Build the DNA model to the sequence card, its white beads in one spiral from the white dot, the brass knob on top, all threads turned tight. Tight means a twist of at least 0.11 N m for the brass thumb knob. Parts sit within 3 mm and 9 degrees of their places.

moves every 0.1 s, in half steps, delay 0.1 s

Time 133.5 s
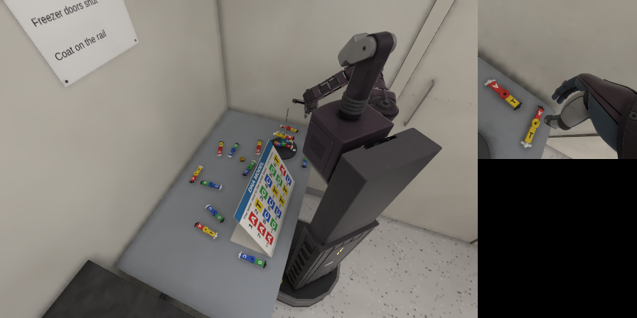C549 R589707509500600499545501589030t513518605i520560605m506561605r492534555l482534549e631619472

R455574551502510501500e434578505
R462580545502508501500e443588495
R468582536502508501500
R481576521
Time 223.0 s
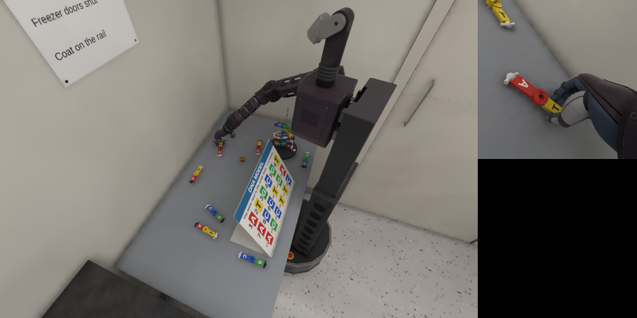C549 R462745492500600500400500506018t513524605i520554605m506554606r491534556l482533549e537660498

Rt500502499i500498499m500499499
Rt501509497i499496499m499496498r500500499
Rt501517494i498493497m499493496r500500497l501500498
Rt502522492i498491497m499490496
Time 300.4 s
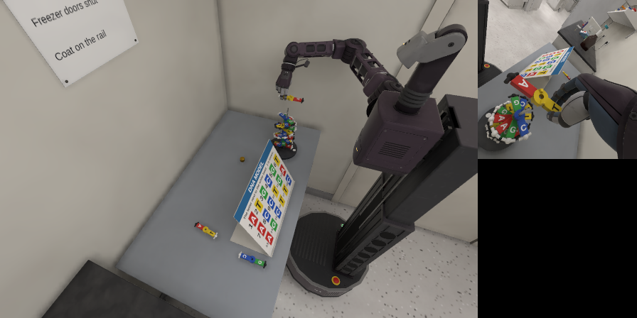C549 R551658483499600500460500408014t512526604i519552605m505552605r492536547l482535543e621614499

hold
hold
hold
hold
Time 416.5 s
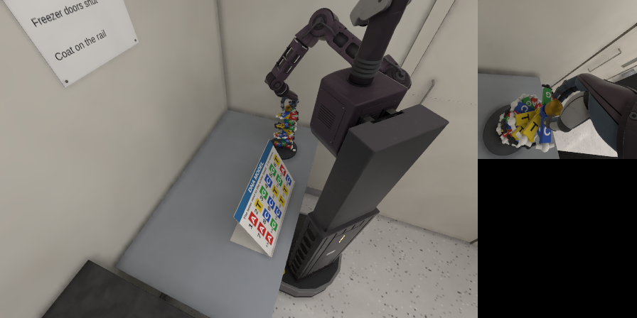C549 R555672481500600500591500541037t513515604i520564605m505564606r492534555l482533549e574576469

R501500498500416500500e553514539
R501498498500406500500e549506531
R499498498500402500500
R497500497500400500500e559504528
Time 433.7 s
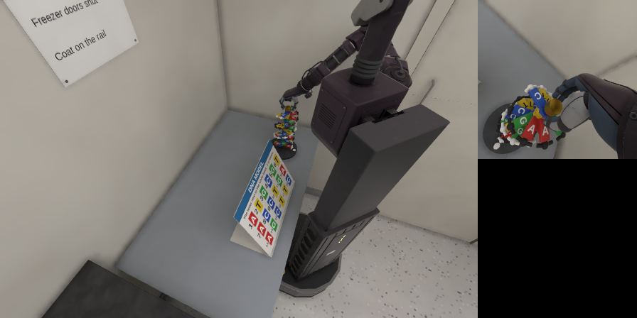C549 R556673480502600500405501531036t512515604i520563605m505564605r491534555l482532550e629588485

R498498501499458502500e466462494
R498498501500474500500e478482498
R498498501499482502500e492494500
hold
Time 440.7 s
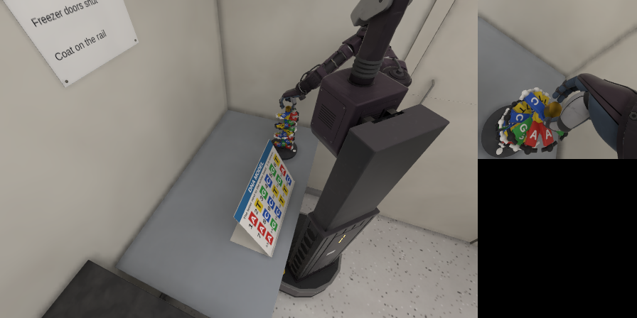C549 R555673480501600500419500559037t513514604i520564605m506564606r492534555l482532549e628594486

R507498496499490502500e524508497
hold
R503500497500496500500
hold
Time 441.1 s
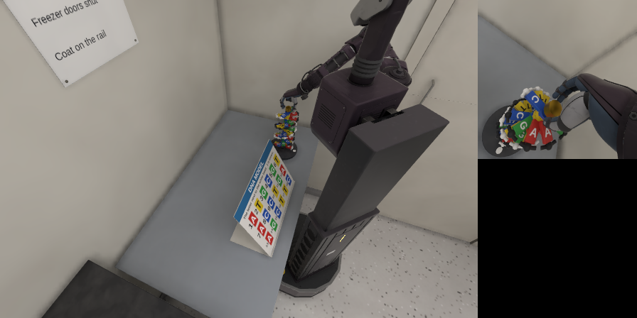C549 R556672480500600500417500556037t513514604i520564605m506564606r492534555l482532549e631594485

hold
hold
Rt500505500i500495500m500494500
hold
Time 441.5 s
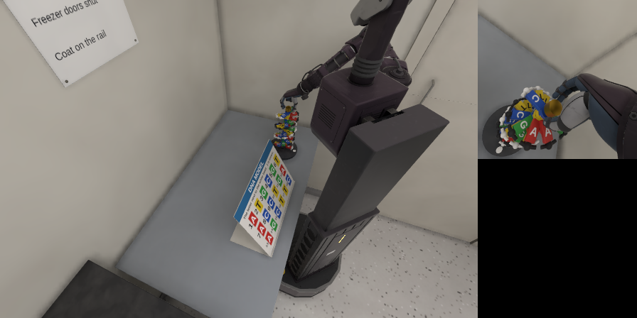C549 R556672480500600500417500555037t513514604i520564605m506564606r492534555l482532549e631595485

Rm500494500
Rt500504500i500495500m500494500
Rt500504500i500495500m500494500
Rt500504500m500494500
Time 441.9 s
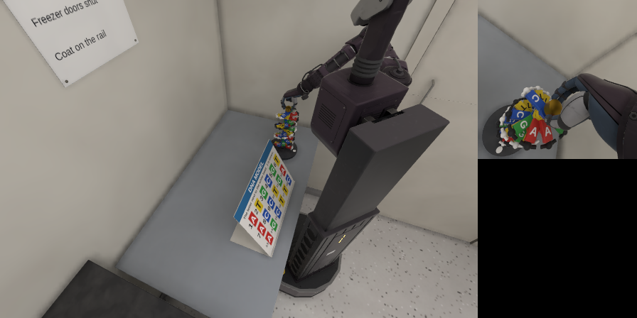C549 R556672480500600500417500555025t513520604i520557605m506557606r492534555l482532549e631595485

Rt500499500i500495500m500500499
Rt500508498i500497499m499495498
Rt501518495i499493498m499491496r500500498l501501498
Rt502522494i499491497m499489496
R499500498500502500500t501516496i499493498m500492497r500500497
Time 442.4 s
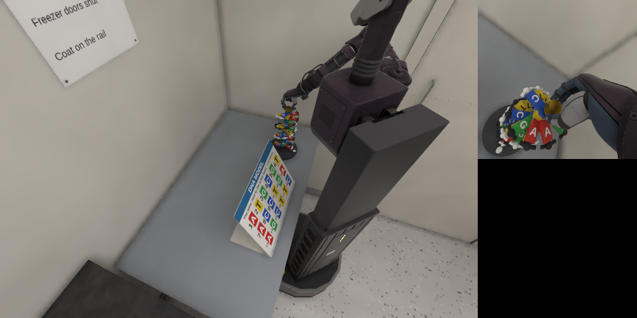C549 R556672480500600500417500555021t513522604i520555605m505554605r492534554l482533549e631595485

R499498498500508500500t501516495i499491497m500491496l500500498
R499498498501516498500r500500498
R499500498501522498500r500500498l500500498
R499500498500526500500
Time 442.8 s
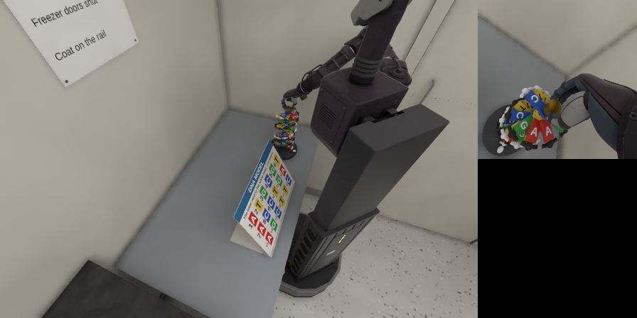C549 R556672480500600500421500561020t512522604i520555605m505554605r492534552l482533546e630595486

R499498498500532500500t503517495m500491497r500500498l500501498
R499498498500536500500
R499500498500536500500t505518495r500500498l500501498
R499498498502534501500t507520494i498491498m499489496
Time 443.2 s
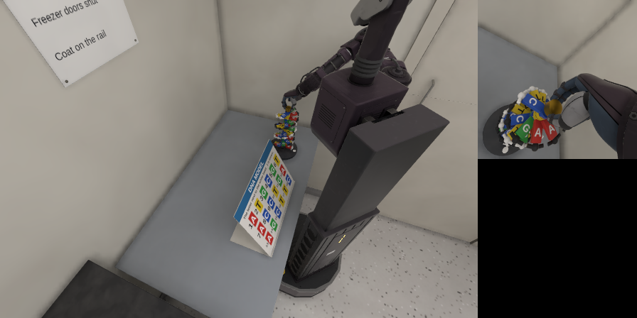C549 R556673480500600500436500577019t509522604i521554605m506554605r492534549l482534544e627598486

R499498498502528499500t509522493i498490497m499488495r500501498l500501499e476506503
R499500498501520498500t510523492i498489497m499487495
Rm499487494
R499498498500504500500t512523492r499501499
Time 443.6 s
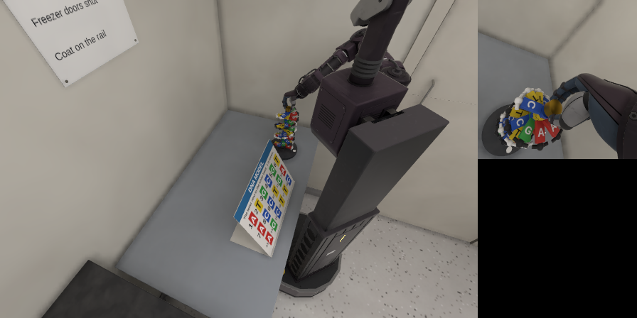C549 R556673480500600500450500587018t507523604i521553605m506554606r492535548l482535543e623600487

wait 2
Rt507512497i498495498m499493497
Rt499500500i499500500m500499500r501500500
Rt500498500i500502500m500502500
Rt500496500i500504500m500504500
Rt503490500i500511500m500511499r500500501l500500501
R499500498t505483500i500517500m500516499r500497503l500500503
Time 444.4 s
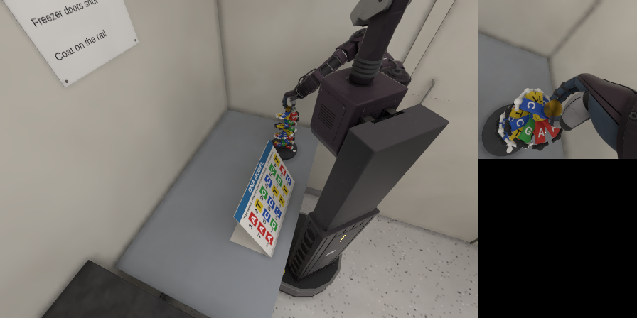C549 R556672480500600500451500587023t506520604i521555605m506556606r492535547l482535543e623600487

Rt505489500i499513500m499512499r499499505l500499503
Rm499506500l501498505
Rt502500500r500500503l501498503
Rr500500502
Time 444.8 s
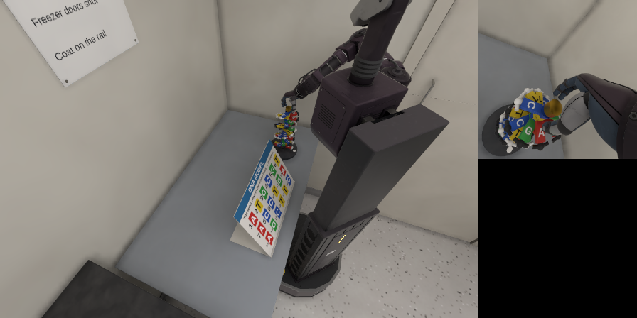C549 R556672480500600500451500587051t512507604i520571605m506571605r492534551l482534546e623600487

R499488498r500500502l500500501
R499468498r500500502l500500502
R499442498500496500500e514454496
R499420496500486500500r500500502e524434490
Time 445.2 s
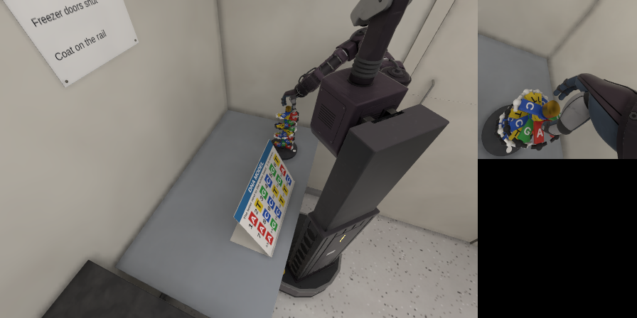C549 R556670480500600500451500587051t512508604i520571605m505571605r492534554l482533549e623599487

R499414496500478500500r500500501
R499422496500472500500
R499436498500470500500
R498450499500474500500
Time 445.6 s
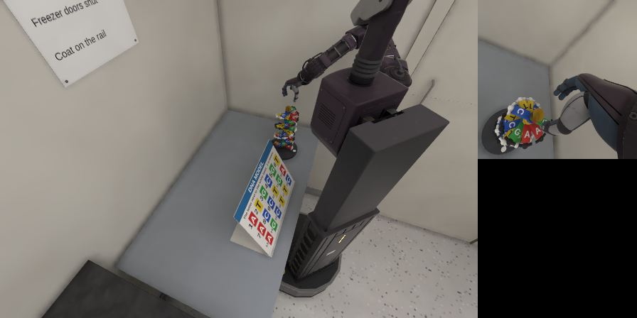C549 R556654480500600500440500580051t512508604i520571605m505571605r492534555l482533550e629587484

R496468499500482500500
hold
R499496498
hold
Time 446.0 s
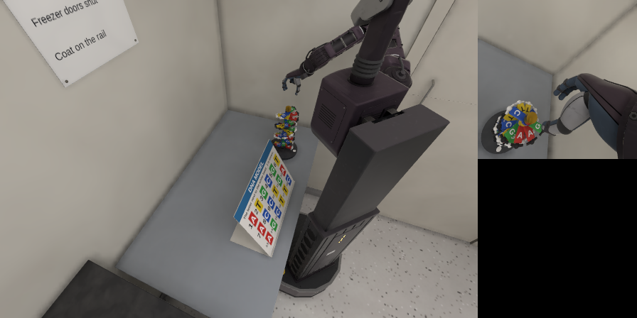C549 R556647480500600501430499571051t512508604i520571605m505571605r492534555l482533550e634582482

hold
R499500498
hold
hold
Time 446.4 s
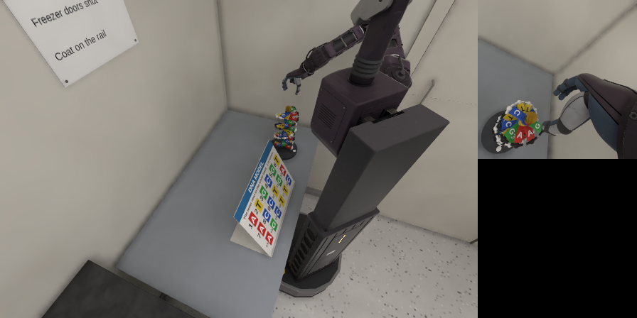C549 R556647480500600500430499571051t512508604i520571605m505571605r492534555l482533550e634582482

hold
hold
hold
hold
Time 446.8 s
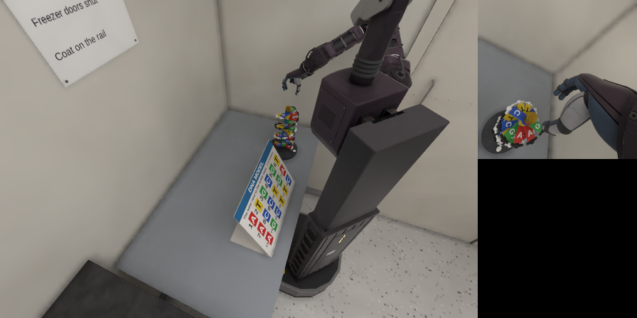C549 R556647480500600500430500571051t512508604i520571605m505571605r492534555l482533550e634582482

done
